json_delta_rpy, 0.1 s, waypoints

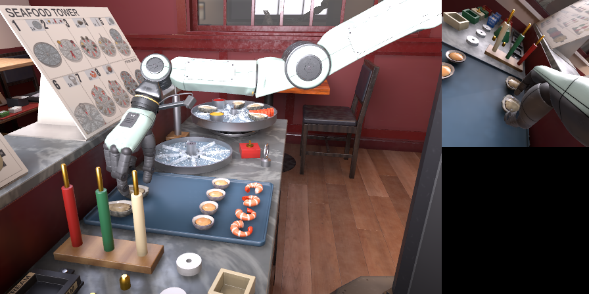R 767 -281 42, 2 1 -100, 85 53 2, 33, tips 19 20 149, 19 92 150, 8 52 90, -13 49 79. Base. Camera 959 430 404, -47 -81 -36, -86 50 0

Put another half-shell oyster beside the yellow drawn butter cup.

{"arm": {"position": {"x": 0.1, "y": -0.1, "z": -10.5}, "rotation": {"roll": 0.0, "pitch": -0.1, "yaw": 0.0}, "thumb": {"thumb_x": 0.1, "thumb_y": -0.2, "thumb_z": 0.0}, "middle": {"middle_x": 0.0, "middle_y": 0.1, "middle_z": -0.6}, "ring": {"ring_x": -0.6, "ring_y": -0.1, "ring_z": 0.2}}, "base": {"forward": 0.1, "left": 0.0, "turn_left": 0.0}}
